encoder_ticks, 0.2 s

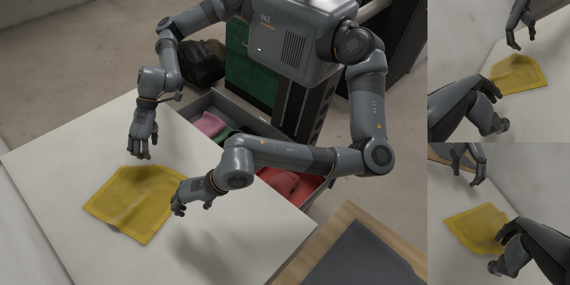R joints 34 53 -45 115 42 -63 34, 577 -124 209, -1 0 -100, 89 46 -1, 45, tips 16 16 124, 26 78 125, 6 78 125, -15 78 121. L joints 35 46 -34 103 62 -66 -5, 610 134 218, 0 -1 -100, -65 76 -1, 44, tips 17 -17 123, 26 -77 124, 6 -77 124, -15 -77 121. Torso joints 637. Base. Camera 872 490 953, -46 -49 -74, -73 69 0
2436,2652,1532,3359,2531,1327,2431,45,16,16,124,26,78,125,6,78,125,-15,78,121,2449,2570,1661,3223,2753,1301,1990,44,17,-17,123,26,-77,124,6,-77,124,-15,-77,121,637,0,0,2048

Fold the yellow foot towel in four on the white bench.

2442,2595,1506,3365,2426,1255,2564,46,17,16,124,26,78,125,6,77,125,-15,78,121,2467,2574,1670,3177,2803,1299,1920,45,17,-16,123,26,-77,124,6,-78,124,-15,-77,121,637,0,0,2048
